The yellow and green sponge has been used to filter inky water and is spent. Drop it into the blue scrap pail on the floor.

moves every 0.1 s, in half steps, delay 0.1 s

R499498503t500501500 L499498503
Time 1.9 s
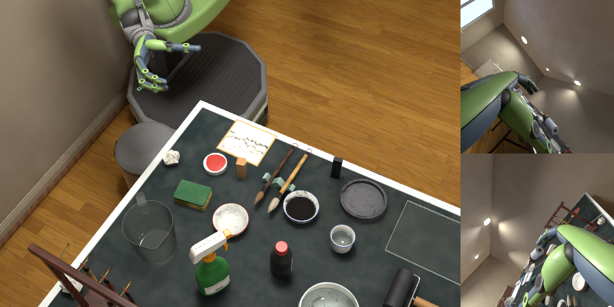C554 R456722474585492448448494415118t515472641i523610644m506610644e395662582 L556738610475496403411540521118t515527641i523390644m506390644e531672710

R497510499502500504500t500502501i500499500m500499500
R493528494506500508500t500509503i500493501m500495500
R490554487512498517500t500503501i500499500m499500500
R487576480517498525500t500506502i500499500m500499500
R484588474521498534500t500499500i500499499m500497500
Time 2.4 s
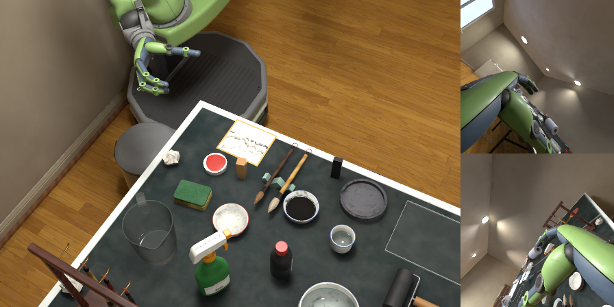C554 R455726473585496448448495415113t515479643i523606644m506608644e395662580 L556738610475496403411540521118t515527641i523390644m506390644e531672710

R484590474524498540500t500503501i500498500m500498500
R484588474526498541500t500510503i500494501m500496500
R484582474526496541500t500502500i500496500m500496500
R484580474526496541500t500501499i500496500m500495500
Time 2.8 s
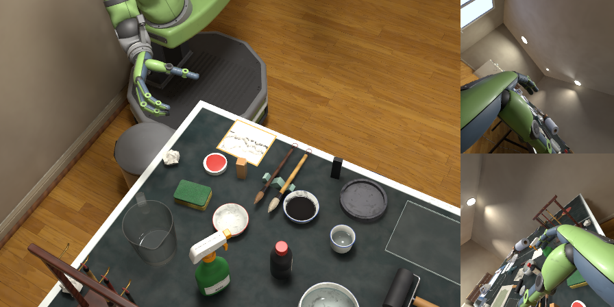C554 R453741469585519450450495413109t515482644i523605644m506606644e397663576 L557738610475496403411540521118t515527641i523390644m506390644e531672710

R484578472526496541500i500497499m500495500
R485578470526498541500t500501499i500496500m500495500
R486580467526498541500i500499500m500499500
R484582463526498541500t500509502i500493501m500496500
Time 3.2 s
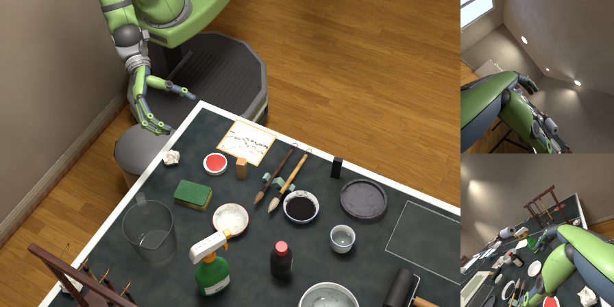C554 R451756465579544456453497412101t515483643i523599644m506599644e399664572 L556738610475496403411540521118t515527641i523390644m506390644e531672710

R483584461526498539500t500501501i500496500m500496500
R481582460522498536500t500501501i500496500m500495500
R481576460520498531500t500498499i500499499m500496500
R483562466515498524500t500505502i500498500m500499500
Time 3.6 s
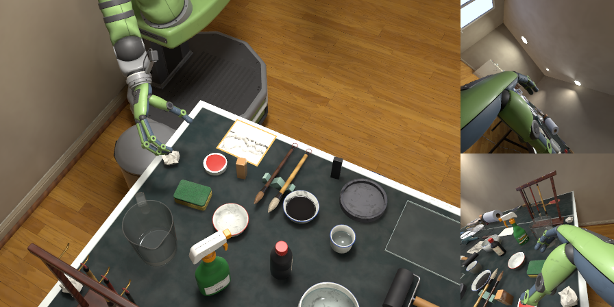C554 R448770459568565465454499411093t515487644i523594644m506595644e402667564 L557738610475496403411540521118t515527641i523390644m506390644e531672710

R484546472t500510503i500495500m500498500
R488530483t500504498i500499500m500499500
Rt500501500i500498500m500498500
Rt500497496i500503500m501500500
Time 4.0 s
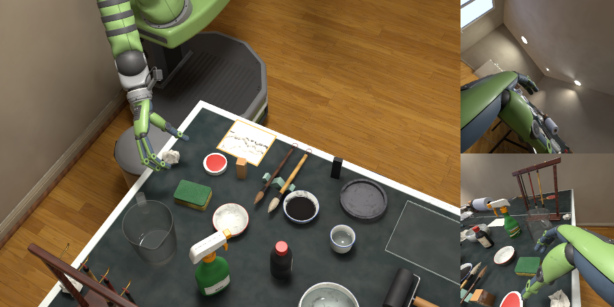C554 R445780454561574470455500410084t515492647i523590644m506593644e405670556 L556738610475496403411540521118t515527641i523390644m506390644e531672710

Ri500502500
Rm500501500
hold
hold
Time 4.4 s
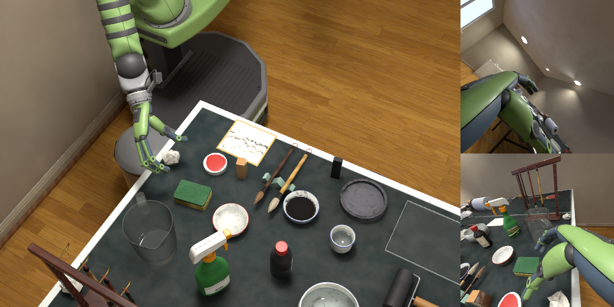C554 R445781454560574470455500411088t515489643i523593644m506593644e406671555 L556738610475496403411540521118t515527641i523390644m506390644e531672710

hold
R499496503
R499494503
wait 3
R499500498
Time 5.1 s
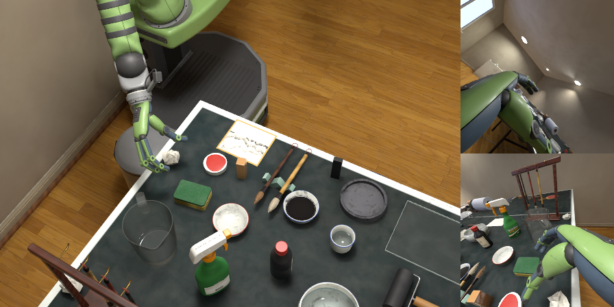C554 R445780454560574470455500411088t515489643i523593644m506593644e405670556 L556738610475496403411540521118t515527641i523390644m506390644e531672710

R506508482
R516520461
R528538438501500502500
R535554424
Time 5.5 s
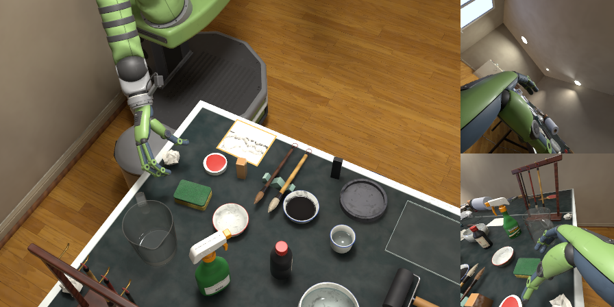C554 R446782450560574470455500410088t515489643i523593644m506593644e406671553 L556738610475496403411540521118t515527641i523390644m506390644e531672710

R536568428
R533578440
R526576460
R519570474t500502500i500497500m500497500
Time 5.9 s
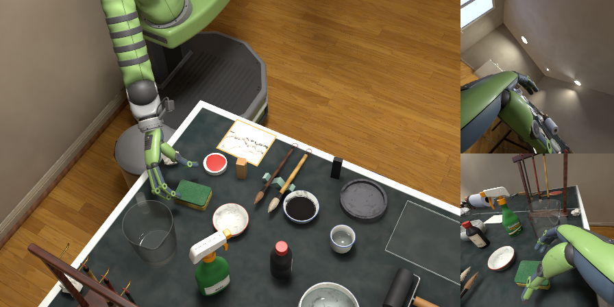C554 R452793439560575471456501410088t515489643i523593644m506593644e413680541 L556738610475496403411540521118t515527641i523390644m506390644e531672710

R514554487t500505501i500495500m500495500
R508540492t500501500i500499500m500499500
R506524498t500505502i500497500m500498500
Rt500501500
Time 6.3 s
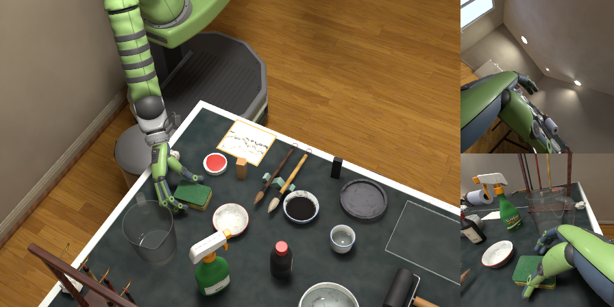C554 R454802436560574470455500410083t515492643i523590644m506590644e417687533 L556738610475496403411540521118t515527641i523390644m506390644e531672710

R501502502t500503501
Rt500498499i500498500m500498500
Rt500504501i500493500m500493500
Rt500509501i500488500m500488500
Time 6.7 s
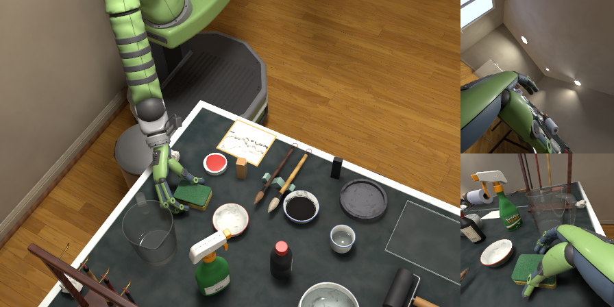C554 R454803436560574470455500411078t515494644i523587644m506588644e417688532 L556738610475496403411540521118t515527641i523390644m506390644e531672710

Rt500511502i500488500m500488500
Rt500511502i500495500m500495500
Rt500505501i500496500m500495500
Rt500504501m500496500
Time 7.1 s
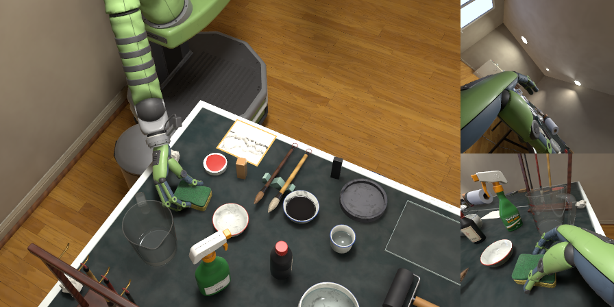C554 R454803436560574470455500411057t515504646i523576644m506577644e417688532 L556738610475496403411540521118t515527641i523390644m506390644e531672710

Rt500504500
hold
Rt499500500
Rt499503501i500496499m500496499
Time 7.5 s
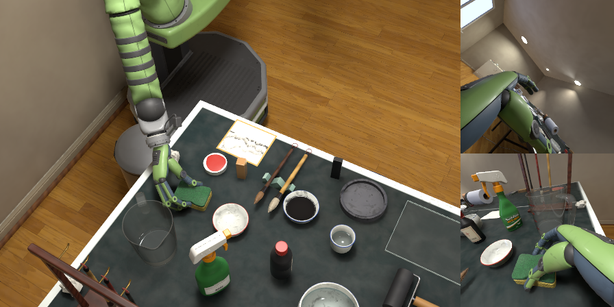C554 R454803436560574470455500411053t516507646i523574644m506575644e417688532 L556738610475496403411540521118t515527641i523390644m506390644e531672710

Rt500507502i500493499m500495499
R499494503t500511501i499492498m500495498
R499476503t500509501
R501452502t500508501m500496499
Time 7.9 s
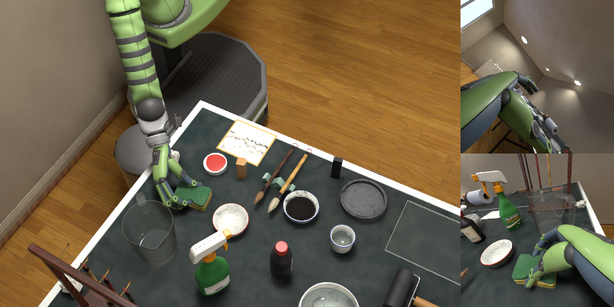C554 R454803436560574470455500411046t515510647i523569643m506572643e417688532 L556738610475496403411540521118t515527641i523390644m506390644e531672710

R504418505t500505501i500496500m500496500
R509392507t500503500i500498500
R523378512t500501500m500497500
R533378516t500501500i500499500
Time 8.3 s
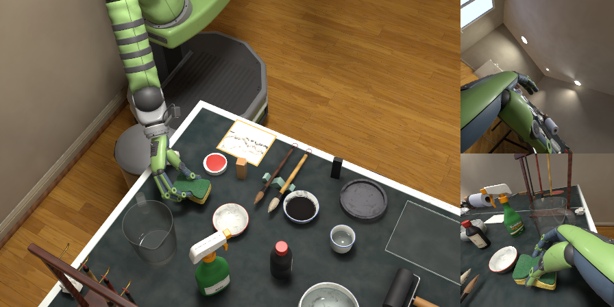C554 R455791437560574470455500411044t515510647i523567643m506571644e416682538 L556738610475496403411540521118t515527641i523390644m506390644e531672710

R538398518t500501500
R531424517i501500500
R520456511t500501500
hold
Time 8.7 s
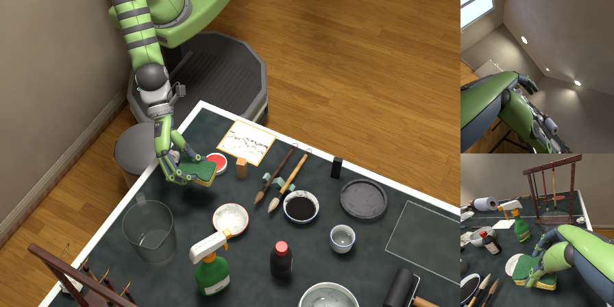C554 R460776439560574470455500411047t515508646i523568644m506571644e416674548 L556738610475496403411540521118t515527641i523390644m506390644e531672710

R503492503m500498499
hold
hold
hold
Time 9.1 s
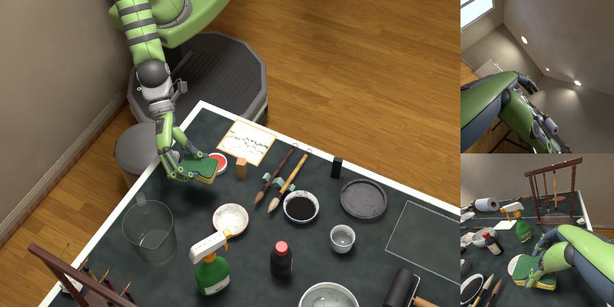C554 R461774439560574470455500411048t515508646i524569644m506571644e416673549 L556738610475496403411540521118t515527641i523390644m506390644e531672710

R520494511500498500500i499499500
R544492520
R579488536500494500500
R602486545498494501500i500499500
R621484553498492501500
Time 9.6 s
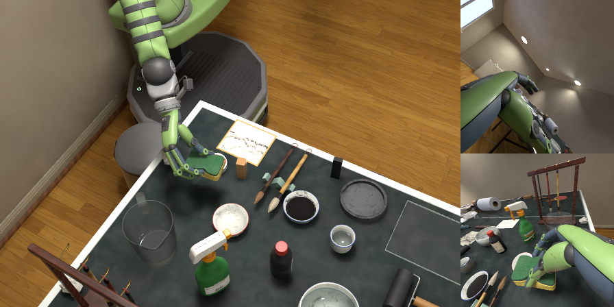C554 R467774442560574471456500410048t515508646i523569644m506571644e419673550 L556738610475496403411540521118t515527641i523390644m506390644e531672710

R629486558498492501500t500501500
R635488560500492500500m500498500
R635490560500490500500
R636492559500490500500
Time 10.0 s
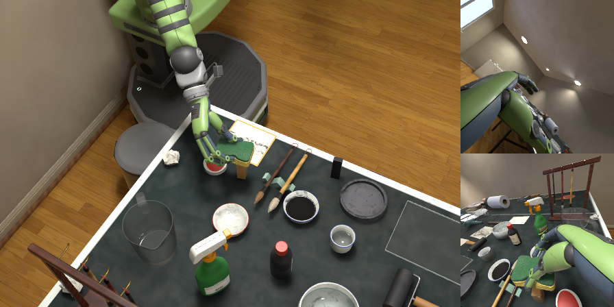C554 R486772450561575473460500408048t515507646i523570644m506571644e430671555 L557738610475496403411540521118t515527641i523390644m506390644e531672710

R634496558500488500500
R634502558500488500500
R634508558500488500500
R634512558500488500500
